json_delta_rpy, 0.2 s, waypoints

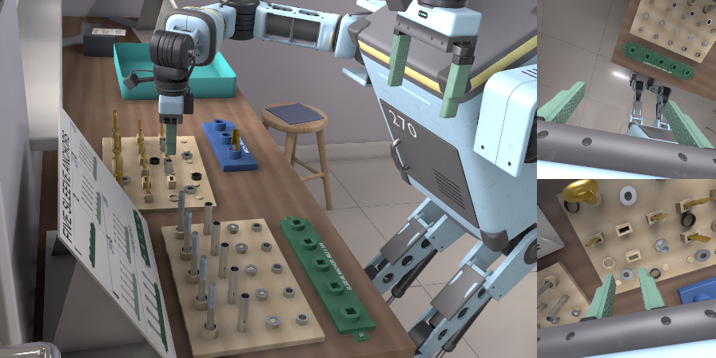R 567 -236 122, -1 -1 -100, -29 -96 1, 32. L 368 278 418, 0 0 -100, 0 -100 0, 110. Base. Camera 907 907 689, -40 -79 -47, -91 41 9

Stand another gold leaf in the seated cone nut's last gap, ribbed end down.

{"right": {"position": {"x": 43.6, "y": 21.5, "z": -0.4}, "rotation": {"roll": -0.1, "pitch": -0.6, "yaw": 5.0}}, "left": {"position": {"x": -0.3, "y": 0.0, "z": 0.3}}, "base": {"forward": -0.1, "left": 0.0, "turn_left": 0.0}}
